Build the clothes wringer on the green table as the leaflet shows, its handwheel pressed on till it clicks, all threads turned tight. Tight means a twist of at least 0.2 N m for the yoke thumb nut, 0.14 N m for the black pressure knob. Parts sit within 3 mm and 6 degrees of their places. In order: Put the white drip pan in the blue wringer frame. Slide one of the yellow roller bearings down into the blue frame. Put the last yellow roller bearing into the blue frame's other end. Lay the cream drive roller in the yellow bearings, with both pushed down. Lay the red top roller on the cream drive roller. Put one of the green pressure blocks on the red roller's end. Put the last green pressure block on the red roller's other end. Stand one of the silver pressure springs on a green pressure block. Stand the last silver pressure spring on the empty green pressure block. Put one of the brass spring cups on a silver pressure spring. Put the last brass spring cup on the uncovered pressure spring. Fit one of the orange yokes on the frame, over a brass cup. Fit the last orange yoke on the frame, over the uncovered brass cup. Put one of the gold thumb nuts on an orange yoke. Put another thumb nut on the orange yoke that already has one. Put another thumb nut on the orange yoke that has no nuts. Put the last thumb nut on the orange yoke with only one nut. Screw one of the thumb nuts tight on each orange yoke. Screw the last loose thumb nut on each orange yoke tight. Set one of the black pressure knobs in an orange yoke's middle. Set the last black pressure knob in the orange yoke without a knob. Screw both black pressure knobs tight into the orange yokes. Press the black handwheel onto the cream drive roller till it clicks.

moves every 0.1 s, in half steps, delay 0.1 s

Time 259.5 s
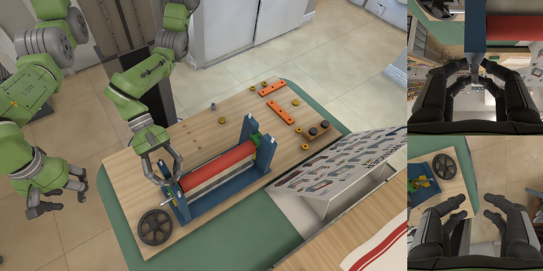C557 R418635298500600500406500466033t518475647i518524646m482524647r482476646e404591372 L474649312543561433585498552016t519515647i518483646m482493643r482506643e470631426

L501504502
hold
hold
hold
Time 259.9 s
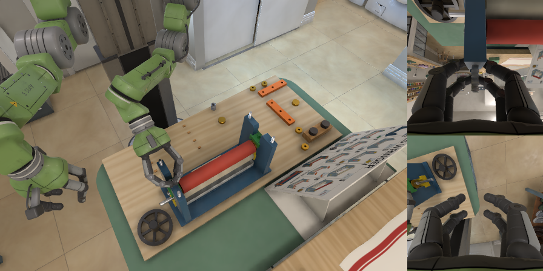C557 R418635298500600500406500466033t518475647i518524646m482524647r482476646e404591372 L474650312542561433585498552016t519515647i518483646m482493643r482506643e470631426

Lt500495498i500507498m500501500r500499500
L500498504498500501500t500501500i500501500m500501500r500499500
Li500499500m500499500r500501500
L502498504500500500500t500502500i500498500m500498500r500502500
L501498502t500502500i500498500m500497500r500503500
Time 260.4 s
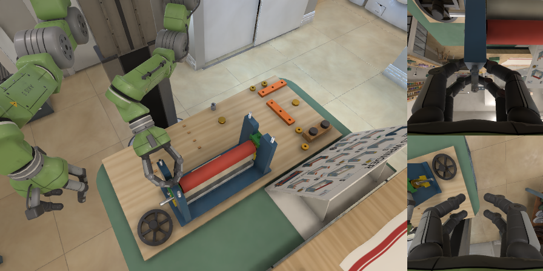C557 R418635298500600500406500466033t518475647i518524646m482524647r482476646e404591372 L474650312542561433585499552019t519517647i518482647m482492643r482507643e470631426

Lt500503500i500497500m500497500r500503500
Lt500507500i500494500m500490502r500511502
Li500496500m500489503r500512503
Lt500504500m500489503r500512503
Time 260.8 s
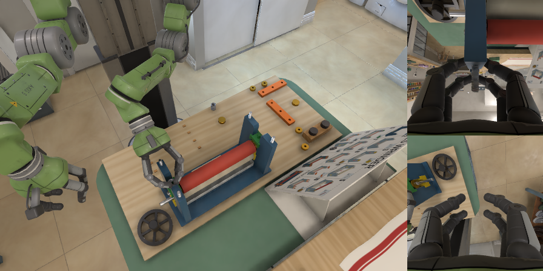C557 R418635298500600500406500466033t518475647i518524646m482524647r482476646e404591372 L474650312542561433585498552028t518522647i518477647m482486644r482513644e470631426

Lm500493502
L502498506m500496501r500504501
hold
Lm500498500r500502500
